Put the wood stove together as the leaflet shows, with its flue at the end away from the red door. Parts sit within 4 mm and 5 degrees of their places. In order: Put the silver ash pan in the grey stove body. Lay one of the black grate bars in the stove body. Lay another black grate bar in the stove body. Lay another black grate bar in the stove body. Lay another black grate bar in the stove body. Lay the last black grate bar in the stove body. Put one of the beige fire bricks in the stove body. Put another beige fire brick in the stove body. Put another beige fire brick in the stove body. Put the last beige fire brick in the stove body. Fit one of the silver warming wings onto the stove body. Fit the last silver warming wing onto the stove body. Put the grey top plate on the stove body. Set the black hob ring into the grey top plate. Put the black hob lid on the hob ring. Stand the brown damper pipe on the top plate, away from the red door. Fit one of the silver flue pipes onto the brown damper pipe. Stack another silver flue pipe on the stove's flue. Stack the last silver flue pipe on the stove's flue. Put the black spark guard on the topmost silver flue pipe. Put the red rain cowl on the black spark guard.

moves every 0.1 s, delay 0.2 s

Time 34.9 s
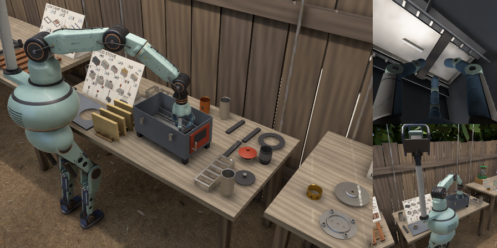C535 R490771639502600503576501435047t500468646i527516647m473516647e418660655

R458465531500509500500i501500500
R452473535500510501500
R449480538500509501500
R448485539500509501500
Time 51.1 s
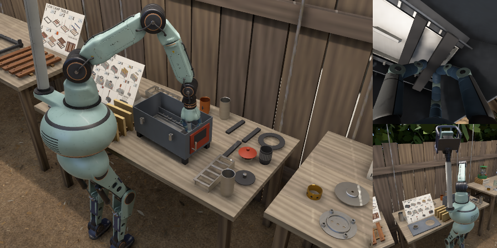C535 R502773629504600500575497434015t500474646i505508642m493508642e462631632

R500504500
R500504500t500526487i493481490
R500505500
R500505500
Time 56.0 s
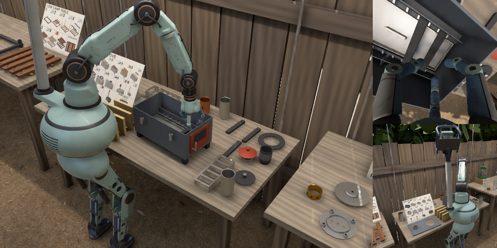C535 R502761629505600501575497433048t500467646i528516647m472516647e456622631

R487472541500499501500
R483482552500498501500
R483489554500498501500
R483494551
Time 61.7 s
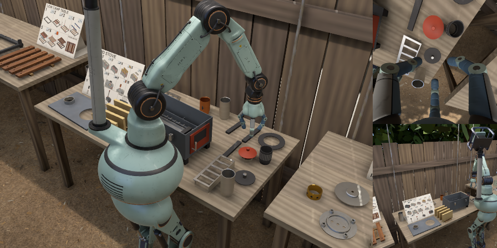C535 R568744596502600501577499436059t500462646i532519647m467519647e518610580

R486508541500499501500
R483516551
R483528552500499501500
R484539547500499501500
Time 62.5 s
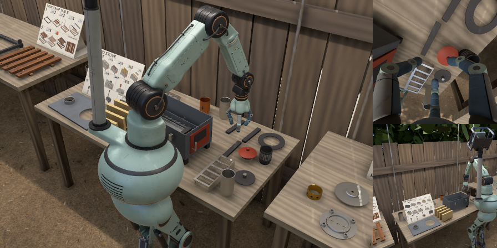C535 R558762626501600500578499438059t500462646i532519647m467519647e520624601

R499545504501499500500
R500530501
R500516500
R500505500500500500500
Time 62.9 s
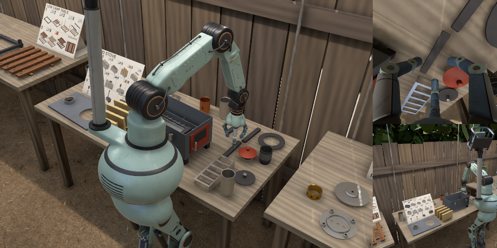C535 R556785632500600500579500439059t500462646i532519647m467519647e526643610

hold
hold
R500507498t500504500i496497500m505497500
R500515497
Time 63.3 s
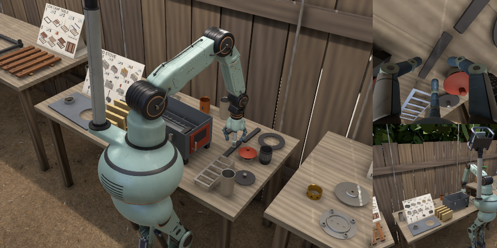C535 R556789632500600500579500439059t500462646i532519647m467519647e527647611

R500519498500501500500t500504500i496498500
R500520499t500504500i496498500m505497500
R501518500t500504500i496498500m505497500
R500515500t500504500i496498500m505497500
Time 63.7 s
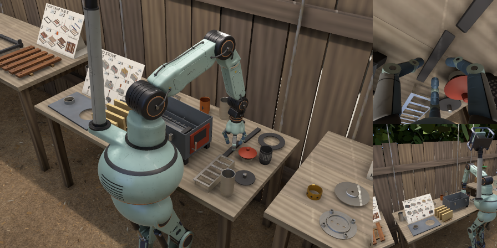C535 R556795631500600500579500439050t500466646i529516647m472516647e528651611

R500509500t500504500i496498500m505497500
Rt500504500i496498500m505497500
Rt500504500i496498500
Rt500499500i496497500m505497500
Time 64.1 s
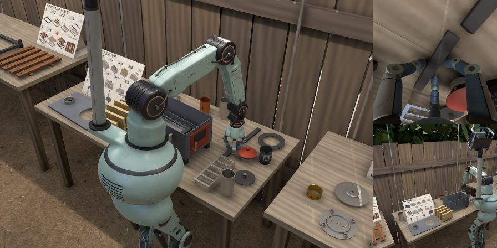C535 R556801631500600500579500439040t500471646i524514647m477513647e530656612

Ri496497500m505497500
Ri496497500
Ri496498500m505497500
Ri495498500m505497500
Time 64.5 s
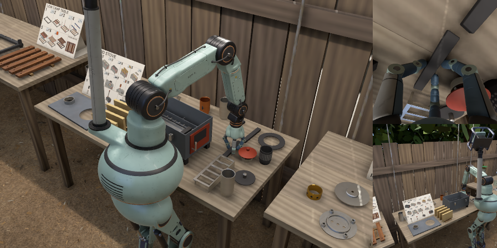C535 R556801631500600500579500439033t500472646i520511647m481511647e530656612

Ri500500499m505497500
Ri499499499m501499499
Rt500509497i489493494m511494494
Rt500518493i479487488m520488487
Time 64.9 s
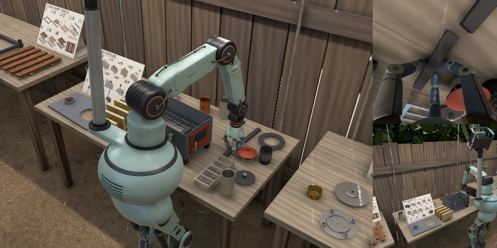C535 R556801631500600500579500439028t500471646i516510647m484509647e530656612

Rt500524489i474484482m526484481
Ri482486486m518485486
Rt500525489i486486489m513485489
Rt500524489i486485488
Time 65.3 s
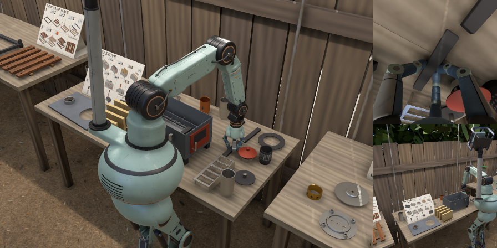C535 R556801631500600500579500439015t500473646i506507642m494507642e530657612

R500498500t500523490i487484489m512484489
R500488499i482486485m518486485
R500475500
R499458500
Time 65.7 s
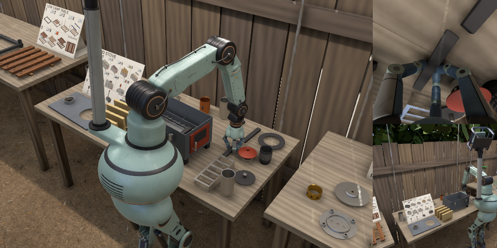C535 R556801631500600500579500439014t500473646i506507643m494507642e530656612

R496445499
R493437500500501500500
R489436499500501500500
R482436499500501500500
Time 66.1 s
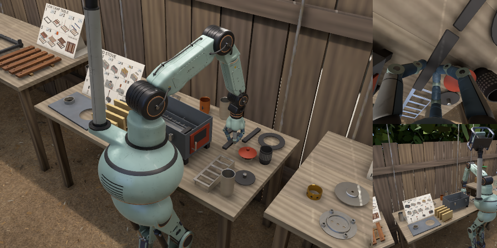C535 R555784631500600500579500439014t500473646i506508643m495508642e526641609

R473440498500501500500
R461451498500501500500
R449463498500501500500
R440479498499501500500
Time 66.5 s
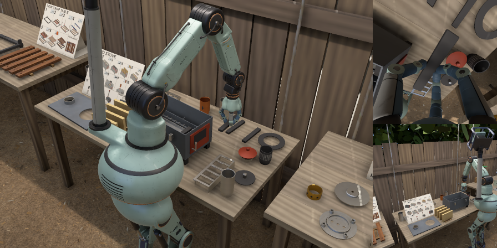C535 R548757630501600501578500437014t500473646i506508643m495508642e513618602

R435492500499501500500
R434499506500502500500
R436500513
R438499521500501500500
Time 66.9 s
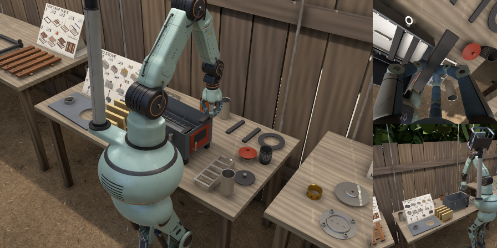C535 R523747630503600500577498436014t500473646i506508643m495508642e496606600

R440500527
R443501534500501501500
R447504538501502501500
R450514539501502500500
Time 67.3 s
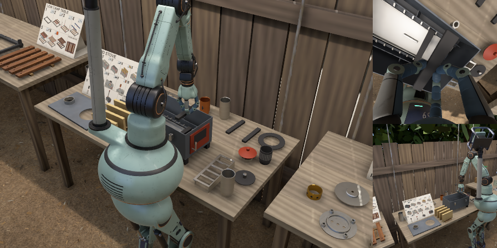C535 R496747638504600500576497435014t500473646i506508643m495508642e482604605

R455526536
R466541528
R478550518501501501500
R490544508
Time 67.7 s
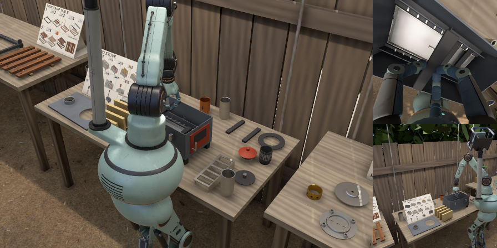C535 R474753653505600500574496433014t500473646i506508643m495508642e470611617

R497531503
R500515500
R500504500
hold
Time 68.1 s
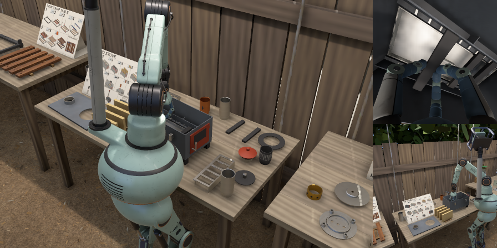C535 R468772658504600500574497433014t500473646i506508643m495508642e467626631

hold
R501499500
R502501500
R503503501
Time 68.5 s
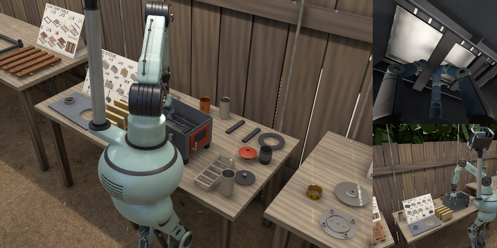C535 R468773658504600501574497433014t500473646i506508643m495508642e467627631

R502504501500500499500
R501504501
R500504500
R500504499
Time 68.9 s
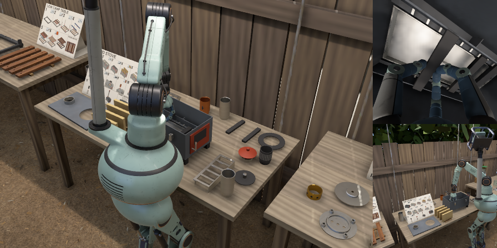C535 R469775658505600500574497433014t500473646i506508643m495508642e468628632

R500505499
R500505500
R500504500
R500504500
